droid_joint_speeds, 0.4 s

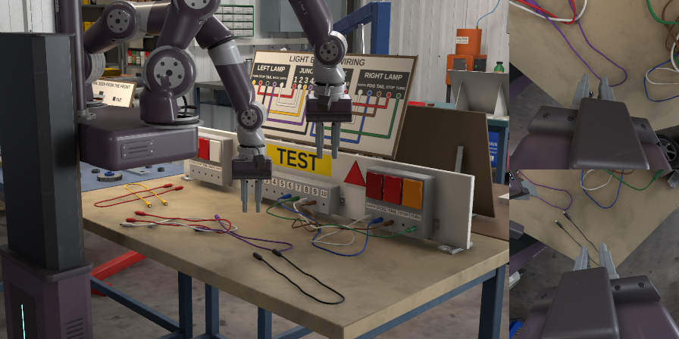R joints 40 21 10 121 17 28 -100, 333 -380 262, 10 10 -99, 70 -71 1, 21. L joints -53 51 21 83 -1 25 102, 319 -156 97, 1 1 -100, 74 -67 0, 21. Torso joints 876. Base. Camera -748 -1298 530, 67 71 -21, 73 -69 0

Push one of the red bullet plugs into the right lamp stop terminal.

[0.00, 0.00, 0.00, 0.00, 0.00, 0.00, 0.00, 0.78, 0.18, -0.22, 0.28, 0.38, -0.06, -0.40, 1.36, 0.78, 0.000, 0.000, 0.000, 0.000]
